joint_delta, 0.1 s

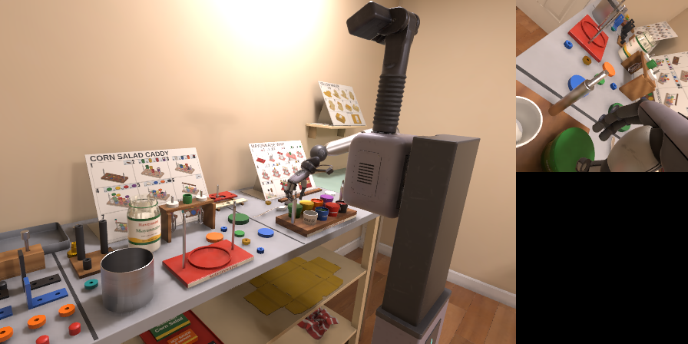R joints 114 65 53 126 -77 -36 -23, 394 -87 959, 0 0 -100, 31 95 0, 32, tips 13 18 104, 20 64 105, 6 63 105, -8 34 55. Torso joints 816. Base. Camera -291 806 1317, 69 -68 -23, -69 -72 6

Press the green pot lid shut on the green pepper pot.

R494498511491536488448497t500505499i500496500m500497500r500500501 B500500500
